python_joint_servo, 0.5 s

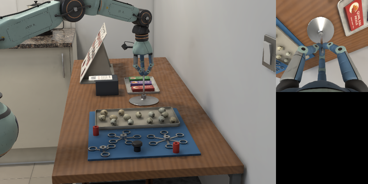R joints 0 59 41 1 70 -1, 692 6 140, 5 1 -100, 100 1 5, 3, tips 0 -9 146, 8 5 146, -8 5 147. Torso joints 290. Base. Camera -391 -1524 637, 54 79 -30, 82 -57 -1
arm.servo_j([-0.005, 1.030, 0.715, 0.010, 1.223, -0.011])
arm.gripper.move(0.003)
arm.move_thumb(0.000, -0.009, 0.146)
arm.move_index(0.008, 0.005, 0.146)
arm.move_middle(-0.008, 0.005, 0.147)
torso.move(0.290)
base.move(0.000, 0.000, 0.000)

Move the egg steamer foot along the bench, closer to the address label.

arm.servo_j([-0.032, 0.796, 1.010, 0.007, 1.160, -0.009])
arm.gripper.move(0.009)
arm.move_thumb(0.000, 0.008, 0.136)
arm.move_index(-0.012, -0.007, 0.131)
arm.move_middle(0.013, -0.008, 0.131)
